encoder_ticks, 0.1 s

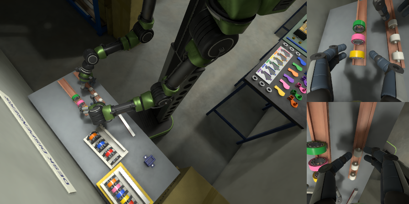R joints -9 -3 88 23 -51 142, 488 -124 901, 0 0 -100, -80 -60 0, 27, tips 0 -23 146, 12 21 146, -12 22 147. L joints -6 7 70 42 -88 -3, 534 25 917, 47 -58 -67, -88 -32 -34, 54, tips 0 36 145, 12 -35 146, -12 -35 146. Torso joints 828. Base. Camera 483 514 1916, -32 -34 -89, -90 39 17
1948,2010,3052,2311,1473,3668,27,0,-23,146,12,21,146,-12,22,147,1979,2132,2843,2525,1043,2012,54,0,36,145,12,-35,146,-12,-35,146,828,0,0,2048

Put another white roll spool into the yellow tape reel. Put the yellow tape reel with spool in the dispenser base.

1950,2011,3043,2315,1479,3662,27,0,-23,146,12,21,146,-12,22,146,1979,2140,2825,2526,1051,2004,55,0,36,145,12,-35,146,-12,-36,146,828,0,0,2048
